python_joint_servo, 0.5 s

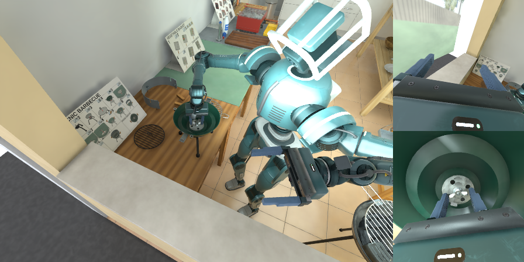R joints 69 50 -76 120 -103 95 -6, 383 -184 169, 1 0 -100, 96 -27 1, 49. L joints 57 126 -37 141 67 -8 -125, 394 320 530, 95 -30 -7, -30 -95 1, 110. Torso joints 500. Base. Camera 602 455 941, -20 -59 -78, -95 32 0
right.servo_j([1.210, 0.871, -1.318, 2.102, -1.794, 1.663, -0.103])
right.gripper.move(0.049)
left.servo_j([0.994, 2.195, -0.644, 2.455, 1.163, -0.140, -2.180])
left.gripper.move(0.110)
torso.move(0.500)
base.move(0.000, 0.000, 0.000)

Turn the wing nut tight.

right.servo_j([1.210, 0.870, -1.317, 2.101, -1.793, 1.664, -0.108])
right.gripper.move(0.032)
left.servo_j([0.994, 2.193, -0.643, 2.454, 1.163, -0.142, -2.180])
